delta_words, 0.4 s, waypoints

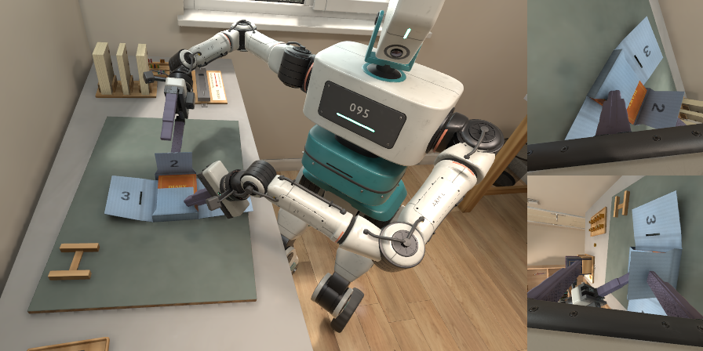R -176 547 678, 2 47 -88, 0 88 47, 128. L -116 652 594, -62 70 35, -61 -71 35, 0. Base. Camera 1504, 8 67 74, 99 -11 0

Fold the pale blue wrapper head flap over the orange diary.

R right 6 down 36 near 35 tipaway 0 L down 4 near 1 tipnear 1 open 1 B500500500
